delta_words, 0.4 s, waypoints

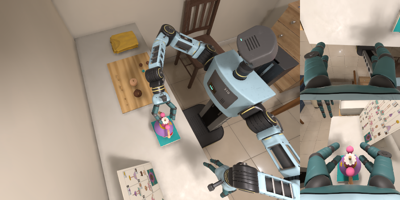R 66 680 247, 25 57 -78, -95 0 -31, 46, tips 19 -32 131, 19 31 131, -19 32 131, -19 -31 131. L 283 735 -8, 0 100 0, -39 0 92, 112, tips 19 66 131, 19 -66 131, -19 -66 131, -19 66 131. Base. Camera 945, -2 89 46, 100 2 0

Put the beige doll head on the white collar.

R left 30 up 29 away 74 cw 1 open 1t500500500i500500500m500500500r500499501 L right 0 tipaway 0 B500500500
